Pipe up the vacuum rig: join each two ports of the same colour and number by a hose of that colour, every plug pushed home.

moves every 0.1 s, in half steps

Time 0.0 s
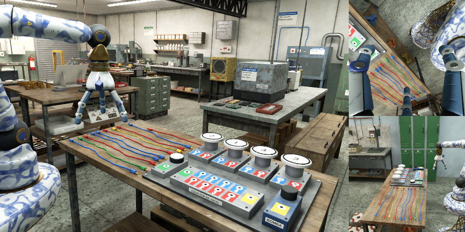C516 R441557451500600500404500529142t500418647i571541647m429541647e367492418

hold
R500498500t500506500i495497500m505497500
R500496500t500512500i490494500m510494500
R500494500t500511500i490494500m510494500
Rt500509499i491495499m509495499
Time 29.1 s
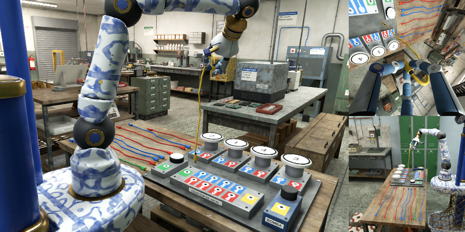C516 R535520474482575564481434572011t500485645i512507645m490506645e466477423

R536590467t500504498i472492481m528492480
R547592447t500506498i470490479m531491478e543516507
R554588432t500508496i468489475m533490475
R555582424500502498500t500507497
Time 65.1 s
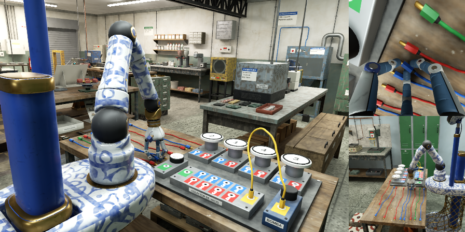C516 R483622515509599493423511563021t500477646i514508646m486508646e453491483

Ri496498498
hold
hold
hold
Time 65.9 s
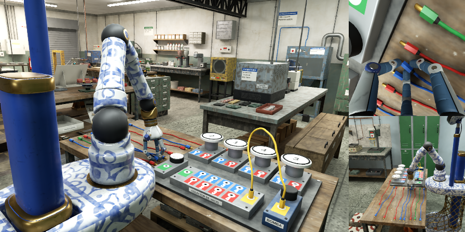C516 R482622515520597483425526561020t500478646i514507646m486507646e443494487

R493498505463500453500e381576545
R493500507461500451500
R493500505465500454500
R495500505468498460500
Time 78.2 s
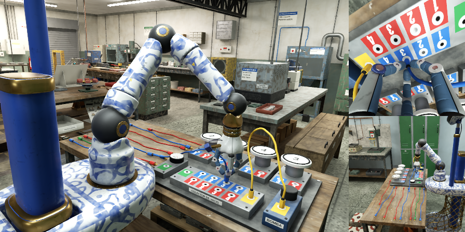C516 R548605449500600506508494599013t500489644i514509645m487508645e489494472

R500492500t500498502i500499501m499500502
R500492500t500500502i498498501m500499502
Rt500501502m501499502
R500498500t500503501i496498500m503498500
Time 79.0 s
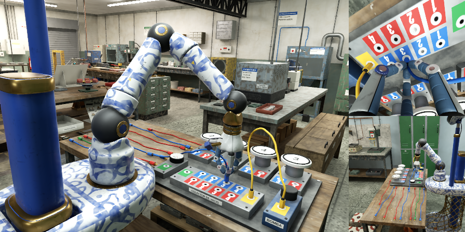C516 R548604450500600506508494599004t500492646i510506646m490505646e488493471

R500504500t500504498i494496497m506497497
R500508500t500509496i487493493m512494493
R500514500t500511494i485492491m515492491
R500516500i487493492m514493492
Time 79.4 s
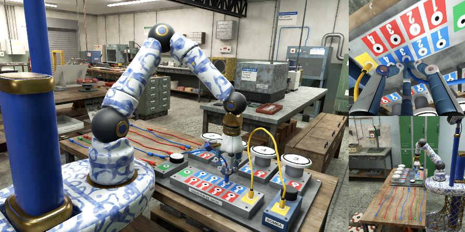C516 R548605450500600507508493599002t500494645i508505646m491505646e489493471

R500520500t500508496i488493493m513493493
R500524500t500507497i489494494m511493494
R500524500t500508496i488493493m513492493
R500526500t500509495i487492492m514491492
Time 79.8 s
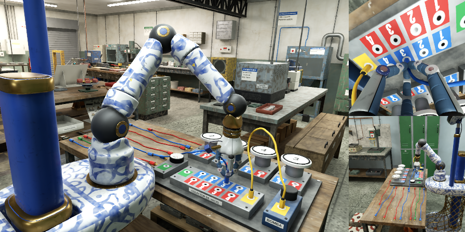C516 R549606449501600507508493599002t500494645i508505646m491506645e490494472

hold
Ri486491491
Rt500510494i485491490m516490490
Rt500512493i483490489m517490489
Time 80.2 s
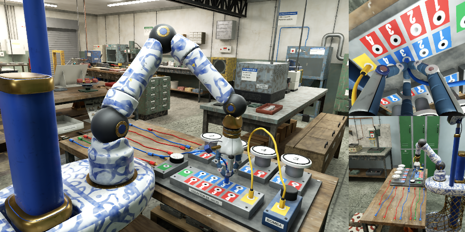C516 R548606449501600507508493599002t500494645i508505645m491505645e490494471

Rt500513493i482489488m519489488
Rt500514492i481489487m520488487
R502502500t500511494i483490489m517490489
Rt500500498i494496495m507496495
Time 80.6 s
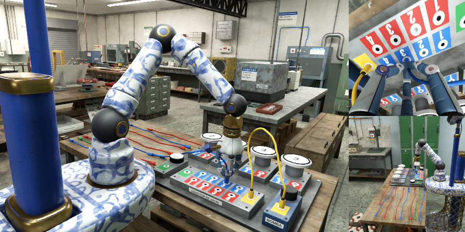C516 R549606449500600507508493599002t500494645i508505645m491505645e490494471

R500500500t500488501i506503500m494503500
R500496500t500484502i511506501m490506501
R500490500t500485503i512508503m489508503
R498484498t500493501i508505502m492505502
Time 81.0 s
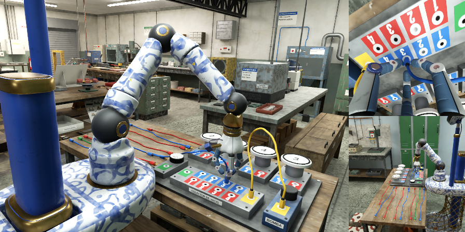C516 R549605449500600506508494599027t500478647i518510646m482511646e489493471

R497476491i503502501m497502501
R499464484
R496450477t500495500i504503500m496502500
R488438476e467474480
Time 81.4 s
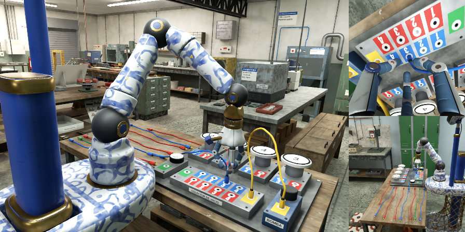C516 R548596446500600507508493599034t500475646i522512647m479513647e485489468

R470434495497508504500m496502500
R453436529495524505500t500498500
R442444555492536509500e419482513
R442456568490540513500e429500535
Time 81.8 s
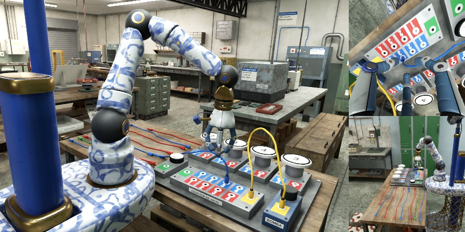C516 R538583452498600503527498596040t500472646i524514647m476514647e471484467

R446470572487544516500e445514550
R450480573487546518500e460524558
R454490571487546518500e474532563
R458500570485546518500e481538564
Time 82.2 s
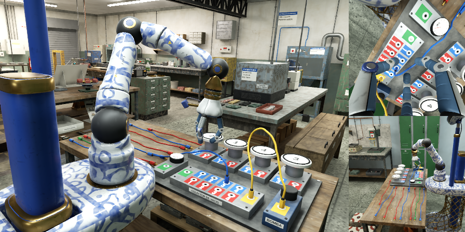C516 R527579467486599496556511582040t500472646i524514647m476514647e461488478

R460506568485548518500e488542561
R463512567485548516500e491544557
R463518565486548514500t500505500i495497500m505497500e492544551
R461522563486548514500e490544547
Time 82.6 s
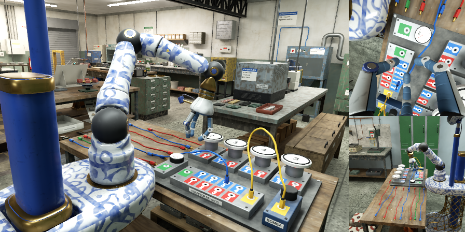C516 R519582480474596492578526556035t500474646i522513647m478513647e458497490

R461526563486548510500t500505500i495497500e487542542
R462528561487548508500t500501500i498499499m502499499e483540540
R460530558487550506500t500508497i489493495m511494495e478538535
R458532558489550504500t500502500i499499500m502499500e471534530
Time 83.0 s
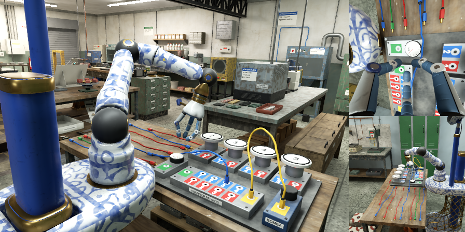C516 R511588493466594493591534522020t500481645i515509645m485509644e454506499

R454534557492550501500t500505498i493496497m506496497e462532524
R452534557492550497500t500511495i486492492m513492493e452528519
R450536557495550495500t500498501i503502501m497502501e445526513
R448536556497550493500t500495503m493504504e440526510
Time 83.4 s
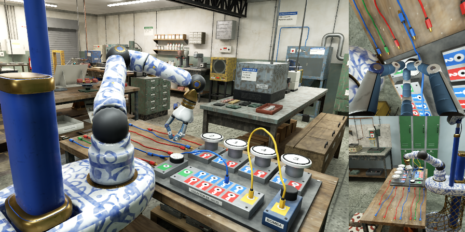C516 R501595506467595500594532487010t500485644i510506643m489506643e445512503

R444538556499548494500e430524505
R440538557503548492500e425522498
R436540558503546492500i502501501e420524493
R434542558505544493500e421528489
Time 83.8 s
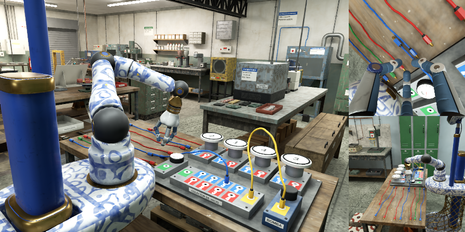C516 R488604519474596511585528456025t500480647i517510646m482510647e429517503

R436542554505536497500
R444540544504526499500
R460534532502516500500
R477526518502508500500
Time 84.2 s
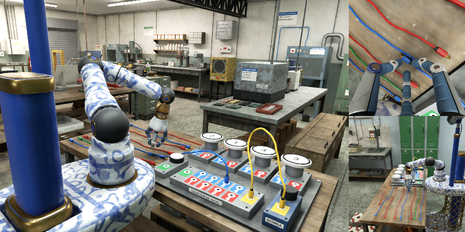C516 R478612527478596517577528442025t500480647i518510646m482510647e418522501

R489516508
hold
hold
hold
B500499500
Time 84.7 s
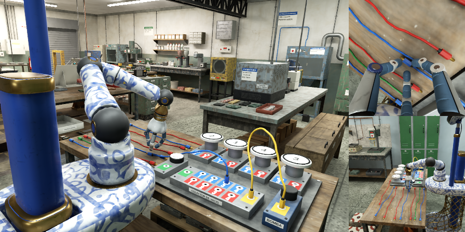C516 R477613528478596517577528442025t500480647i518510646m482510647e417523501

B500497500
B500495500
hold
hold
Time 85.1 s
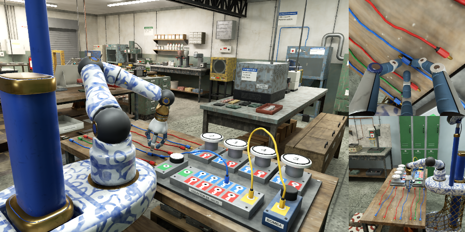C516 R478613527478596517577528442025t500480647i518510646m482510647e418523500

hold
hold
hold
R496506497
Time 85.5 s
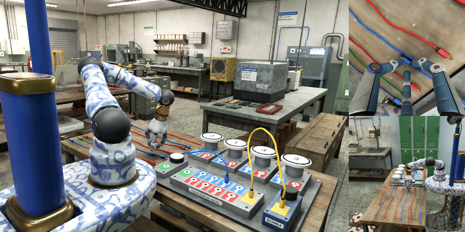C516 R478613527478596517577528442025t500480647i518510646m482510647e418523500

R495512495
R495516493500502500500
R495518493
R495520495498502500500
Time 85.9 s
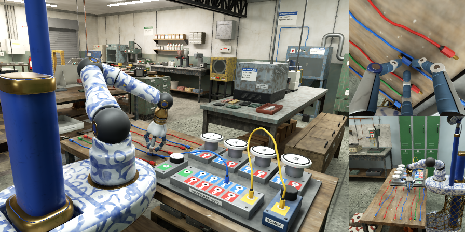C516 R477617526478596518576528442025t500480647i518510646m482510647e417524500

R497522495
R498520498
R500516498
R500512500
